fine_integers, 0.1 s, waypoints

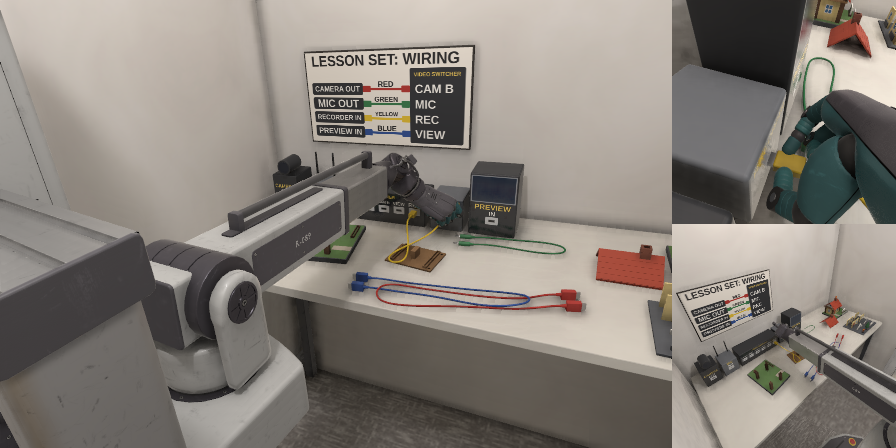R 826 -50 38, 49 7 -87, 8 -100 -3, 0, tips 15 35 105, 19 60 104, 7 32 70, -8 29 64, -17 31 56. Base. Camera -275 -492 596, 73 54 -43, 56 -82 -8
82624,-4991,3808,-29822,-1109,-7885,0,1453,3456,10490,1943,5975,10389,698,3225,6973,-789,2877,6383,-1684,3141,5603,0,0,0

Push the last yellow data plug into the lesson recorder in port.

83067,-4932,3808,-29849,-1124,-7853,0,2023,5513,9036,2362,4018,8932,697,3232,6974,-861,2922,6257,-1655,3139,5653,5,0,0
